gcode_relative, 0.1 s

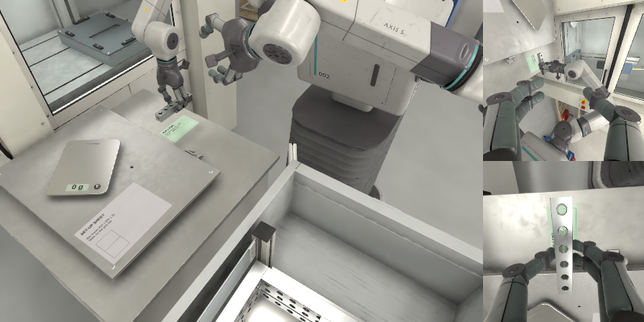R 390 -470 823, 0 -1 -100, 0 100 -1, 19, tips 0 -18 145, 12 18 146, -12 18 147. L 522 -177 1167, -23 -83 -51, -13 -49 86, 59, tips 0 39 145, 12 -38 146, -12 -37 146. Camera 1008 244 1529, -56 -40 -73, -58 81 0

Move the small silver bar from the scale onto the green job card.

T1 G91 G1 X-0.6 Y0.4 Z-17.2 A0.0 B0.0 C0.0 S3.9
T2 G91 G1 X0.5 Y-0.5 Z-0.3 A0.0 B0.0 C0.0 S59.8
